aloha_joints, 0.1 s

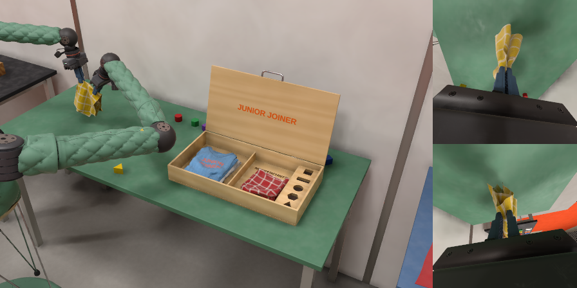R joints 77 32 -70 102 95 -74 -24, 764 56 203, -2 56 -83, -100 -3 0, 11. L joints 111 43 -106 106 108 -76 -29, 762 144 241, 0 -17 -99, 100 3 0, 3. Torso joints 601. Base. Camera -533 -1412 1172, 70 43 -56, 52 -85 0
[1.935, 0.758, -1.849, 1.844, 1.892, -1.328, -0.514, 0.02, 1.344, 0.550, -1.214, 1.789, 1.662, -1.287, -0.425, 0.10, 0.601, 0.000, 0.000, 0.000]

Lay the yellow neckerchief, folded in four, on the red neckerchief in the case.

[1.940, 0.759, -1.844, 1.842, 1.898, -1.337, -0.515, 0.04, 1.301, 0.562, -1.182, 1.797, 1.676, -1.226, -0.453, 0.08, 0.601, 0.000, 0.000, 0.000]
